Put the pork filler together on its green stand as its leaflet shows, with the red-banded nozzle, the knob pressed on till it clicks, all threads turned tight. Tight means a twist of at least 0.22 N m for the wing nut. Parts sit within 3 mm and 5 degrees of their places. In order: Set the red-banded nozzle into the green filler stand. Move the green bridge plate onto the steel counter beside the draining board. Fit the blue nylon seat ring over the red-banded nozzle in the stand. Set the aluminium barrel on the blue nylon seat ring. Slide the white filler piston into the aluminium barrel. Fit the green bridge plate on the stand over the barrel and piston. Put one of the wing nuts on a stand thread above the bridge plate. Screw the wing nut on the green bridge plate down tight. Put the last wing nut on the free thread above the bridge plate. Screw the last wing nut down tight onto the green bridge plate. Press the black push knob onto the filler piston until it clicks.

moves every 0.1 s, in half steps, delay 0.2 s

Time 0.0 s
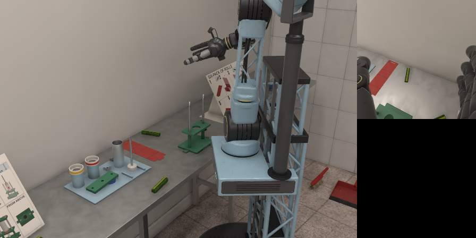C525 R516633716412542522526504597152t500408676i530590678m500590678r470590678e565553597

hold
Ri500503499r500503499
Ri500513494r500513494
Ri500520490r500520490
Ri500528483r500528483
Ri500522485r500522485
Ri500512491r500512491
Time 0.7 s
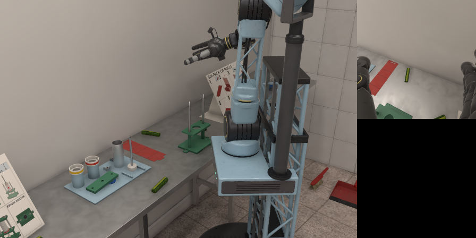C525 R516633716412542522526504597152t500408676i530606671m500590678r470606671e565553597

Ri500506495r500506495
hold
hold
R500496500
R500486500e500486500
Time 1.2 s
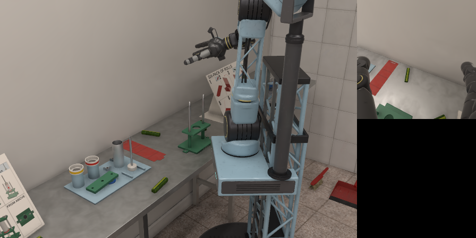C525 R516633716412542522526504597152t500407676i530623658m500590678r470623658e565553597

R500474500e500472502
R500462500e500460500
R500452500e501458496
R500446500e501458494
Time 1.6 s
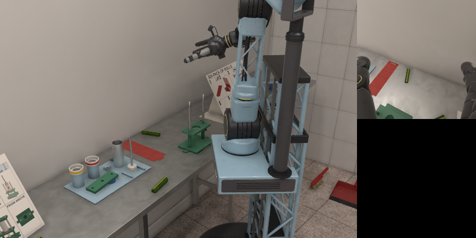C525 R516630716412542522526504597152t500407676i530623658m500590678r470623658e565550597

R500452500e500458498
R500458500e500458500
R500460500e500458502
R500460500e500458502
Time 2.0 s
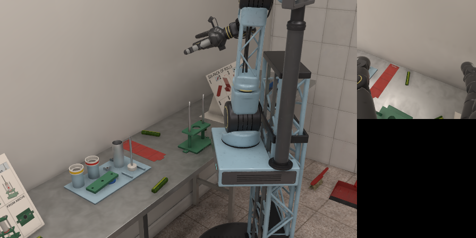C525 R516620716412542522526504597152t500407676i530623658m500590678r470623658e565542596

R500458500e500458500
R500460500e500458500
R500458500e500458500
R500458500e500458500
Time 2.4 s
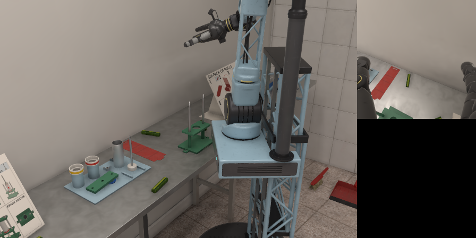C525 R516612716412542522526504597152t500407676i530623658m500590678r470623658e565533597

R500458500e500458500
R500460500e500458500
R500464500e500458502
R500472500e498458508
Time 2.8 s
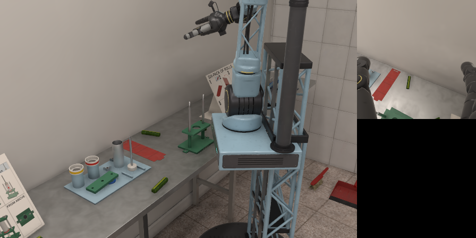C525 R516602716412542522526504597152t500407676i530623658m500590678r470623658e565524597

R500486500e499474506
hold
hold
hold
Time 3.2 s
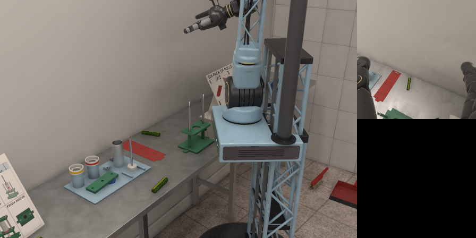C525 R516596716412542522526504597152t500407676i530623658m500590678r470623658e565516598

hold
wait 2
Re492500500
hold
Re485500501
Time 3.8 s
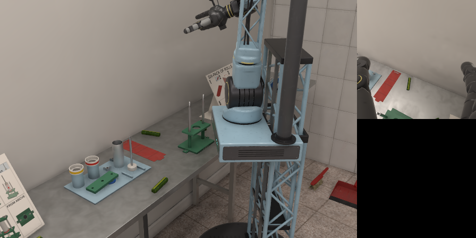C525 R516596716412542522526504597152t500407676i530623658m500590678r470623658e565516597

hold
Re485500503
hold
hold
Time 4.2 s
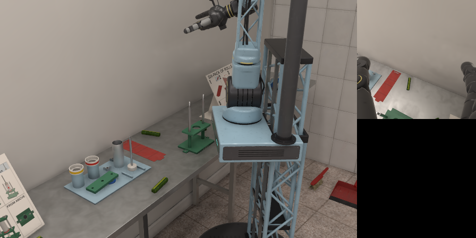C525 R516596716412542522526504597152t500407676i530623658m500590678r470623658e562516598

hold
R500500500
hold
hold
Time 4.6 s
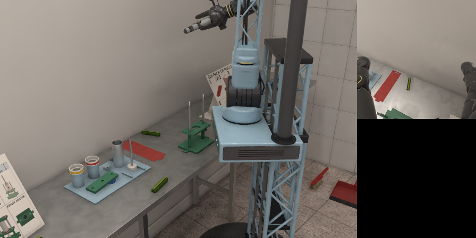C525 R516596716412542522526504597152t500407676i530623658m500590678r470623658e561516598

hold
B500500498
B500500491
B500500481
B500500471
R502500500 B500500462
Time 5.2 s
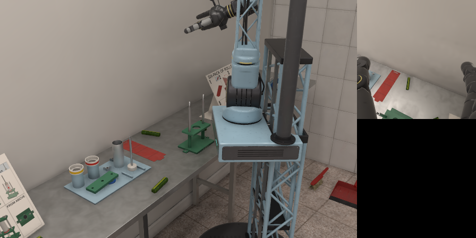C525 R518596717412542523527504596152t500407676i530623658m500590678r470623658e561516598

B500500454
B500500446
B500500439
B500500433
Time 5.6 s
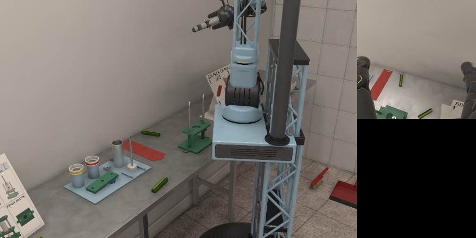C525 R531596723415542533539504592152t500407676i530623658m500590678r470623658e559516600

R502500500 B500500428
B500500425
B500500423
B500500423
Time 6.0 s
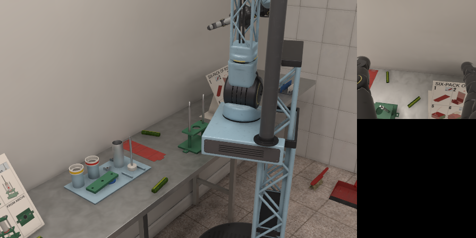C525 R555596730424542550556504582152t500407676i530623658m500590678r470623658e557516604

B500500423
B500500425
B500500428
B500500433
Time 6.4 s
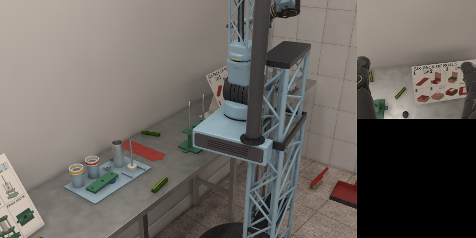C525 R582596732437542566574504568152t500407676i530623658m500590678r470623658e556516609

B500500438
B500500445
B500500453
B500500462
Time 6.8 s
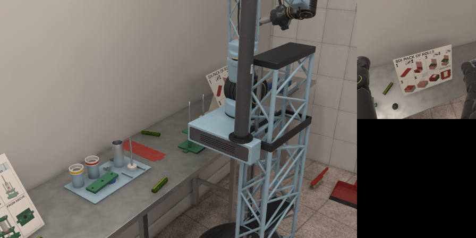C525 R605596729451542577585504552152t500407676i530623658m500590678r470623658e556516613

R498498502 B500500471
B500500480
B500500490
B495500497
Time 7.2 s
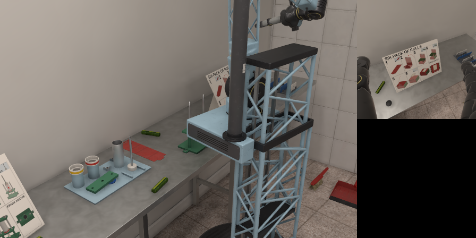C525 R617596726459542581590504543152t500407676i530623658m500590678r470623658e556516615

B485500500
B471500501
R503500496 B458500500
B448500500
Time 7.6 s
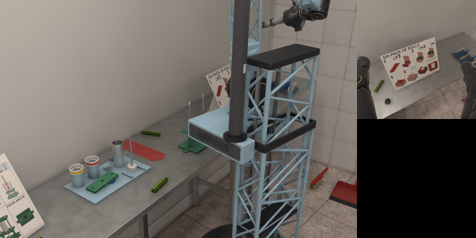C525 R621596722460542582591504542152t500407676i530623658m500590678r470623658e558516613

B442500499
B438500499
B438500499
B442500499
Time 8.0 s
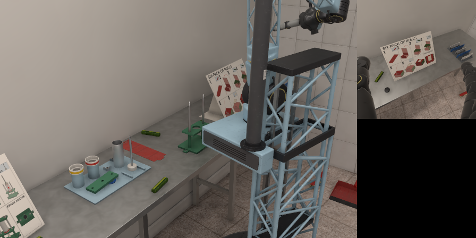C525 R633596707460542582591504542152t500407676i530623658m500590678r470623658e571516597

B449500499
B458500499
B471500499
B485500499
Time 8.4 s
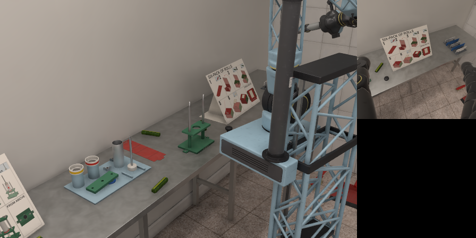C525 R651596686461542582591504541152t500407676i530623658m500590678r470623658e587516579

hold
hold
hold
hold
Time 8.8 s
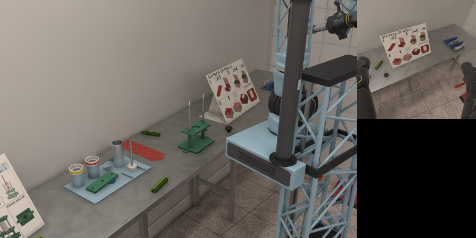C525 R655596682461542582591504541152t500407676i530623658m500590678r470623658e592516573

hold
R477508512495490497500t500501500
R451518523489480492500t500504500m500496500
R424526536479470482500t500507500m500493500
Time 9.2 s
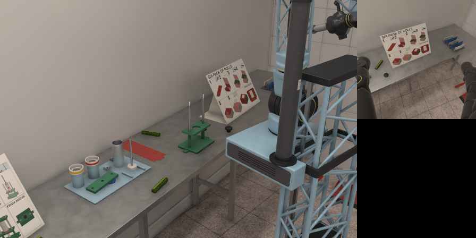C525 R655596682461542582591504541152t500407676i530623658m500590678r470623658e592516573

R404530540469462469500t500509500m500490500
R397528539467460459500t500510500m500490500
R397528535469462453500t500510499m500490499
R397528526476462448500t500508499m500490499e477504491
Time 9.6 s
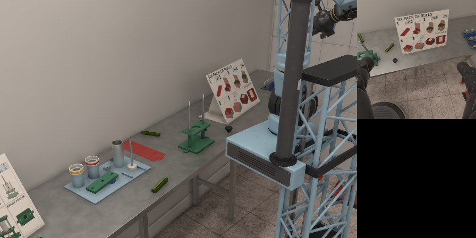C525 R637603689452562562578500562142t500416676i530623658m500581679r470623658e592516573

R396528522482460447500t500506500m500490500e475504491
R395528518488456447500t500506500m500489500e478504487
R393528515494454448500t500507500m500489500e480504486
R390530511501450453500t500508500m500488500
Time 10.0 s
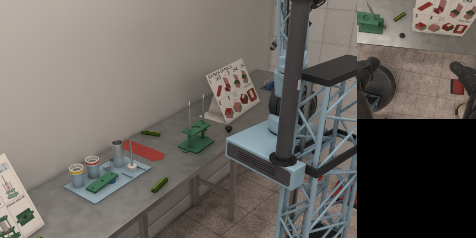C525 R616609695466587536554487583120t500425676i530623658m500568678r470623658e588516571

R387532506506444460500t500508499m500489500
R387534502508440469500t500508499m500489500
R388534500509436477500t500509500m500495500
R389534496505434483500t500509500m500496500
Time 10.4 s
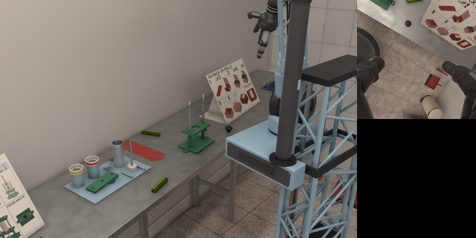C525 R593616697484595528511474596097t500434676i530623658m500554678r470623658e586517569

R389534492505432485500t500510500e516496522
R390534490507432487500t500509500
R389534486509434487500t500503500i500500499m500490499r500500499
R389536484509434487500i500501499m500499500r500501499
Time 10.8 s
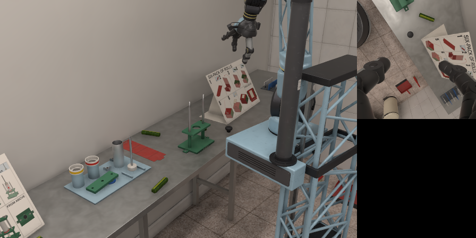C525 R569624697485596524460472587082t500444676i530623658m500549678r470623658e589516571

R389536482508432489500t500502500i500502498r500502498
R388536478508432489500t500503500
R389536474510434490500i500504496r500504496
R385536471512434490500i500504496m500501500r500504496
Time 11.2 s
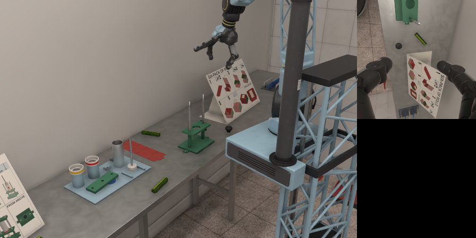C525 R544631694483596521421474555077t500447676i530622660m500547678r470622660e594516579

R384538469514432493500
R385540465514432493500i500505496r500505496
R386540459514434493500e506512591
R386540457514436493500i500503497r500503497e500518594
